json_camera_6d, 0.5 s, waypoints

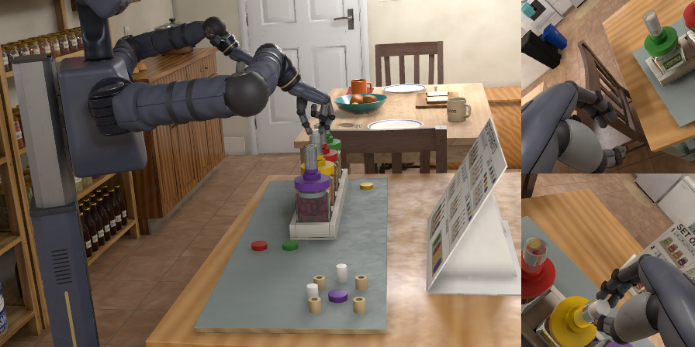R 140 -115 1880, 9 94 33, 99 -12 8, 14, tips 14 31 125, 24 61 126, 6 59 125, -10 43 56, -22 42 51. L -25 -257 2285, 8 96 28, -99 4 13, 32, tips 15 -23 125, 24 -70 126, 6 -70 126, -10 -40 66, -22 -39 60. Base. Camera 669, -8 -96 -28
{"right": {"position": [0.140, -0.115, 1.880], "rotation": [-0.118, -0.321, 0.940, 0.989, -0.124, 0.082], "gripper": 0.014, "thumb": [0.014, 0.031, 0.125], "index": [0.024, 0.061, 0.126], "middle": [0.006, 0.059, 0.125], "ring": [-0.010, 0.043, 0.056], "little": [-0.022, 0.042, 0.051]}, "left": {"position": [-0.025, -0.257, 2.285], "rotation": [-0.112, 0.285, -0.952, -0.991, 0.043, 0.130], "gripper": 0.032, "thumb": [0.015, -0.023, 0.125], "index": [0.024, -0.070, 0.126], "middle": [0.006, -0.070, 0.126], "ring": [-0.010, -0.040, 0.066], "little": [-0.022, -0.039, 0.060]}, "base": [0.000, 0.000, 0.000]}

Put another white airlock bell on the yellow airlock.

{"right": {"position": [0.140, -0.117, 1.880], "rotation": [-0.118, -0.321, 0.940, 0.989, -0.125, 0.082], "gripper": 0.018, "thumb": [0.014, 0.028, 0.125], "index": [0.024, 0.063, 0.126], "middle": [0.006, 0.062, 0.125], "ring": [-0.010, 0.043, 0.056], "little": [-0.021, 0.041, 0.051]}, "left": {"position": [-0.025, -0.257, 2.285], "rotation": [-0.112, 0.285, -0.952, -0.991, 0.043, 0.130], "gripper": 0.032, "thumb": [0.015, -0.023, 0.125], "index": [0.024, -0.070, 0.126], "middle": [0.006, -0.070, 0.126], "ring": [-0.010, -0.040, 0.066], "little": [-0.021, -0.039, 0.060]}, "base": [0.000, 0.000, 0.000]}
